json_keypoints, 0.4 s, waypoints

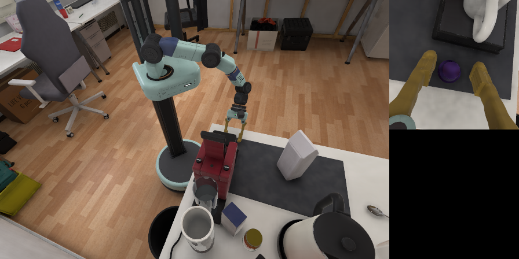R 345 196 33, 46 -48 -75, -72 -69 0, 49. Camera 768 -126 726, -61 21 -77, 42 90 -9
{"arm": {"points": [289.7, 253.2, 122.5, 369.6, 219.8, 32.6, 319.9, 171.8, 32.8]}}

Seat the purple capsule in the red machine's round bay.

{"arm": {"points": [289.6, 253.2, 122.5, 355.2, 206.1, 32.6, 334.3, 185.9, 32.6]}}
